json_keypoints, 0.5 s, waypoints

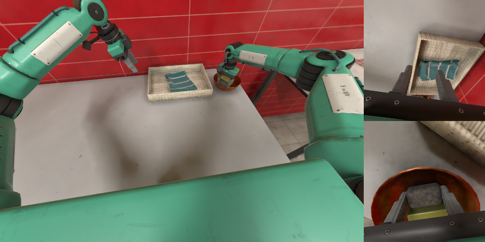R 747 -375 24, 0 0 -100, 76 65 0, 59. L 670 118 242, 15 -30 -94, 99 3 15, 45. Base. Head -9 54. Camera 128 -11 550, 57 -9 -82, -15 -99 0
{"right": {"points": [746.9, -375.4, 143.9, 716.8, -401.2, 23.9, 777.2, -349.7, 23.9]}, "left": {"points": [652.1, 153.0, 355.2, 702.1, 118.4, 246.7, 638.0, 116.8, 237.1]}, "base": [0.0, 0.0, 0.000], "head": [-0.149, 0.951]}

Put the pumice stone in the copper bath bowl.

{"right": {"points": [745.9, -375.9, 140.0, 718.4, -400.2, 19.7, 775.5, -350.9, 20.4]}, "left": {"points": [652.1, 153.1, 355.2, 701.8, 118.0, 246.9, 637.8, 116.5, 237.3]}, "base": [0.5, 0.2, 0.000], "head": [-0.133, 0.946]}
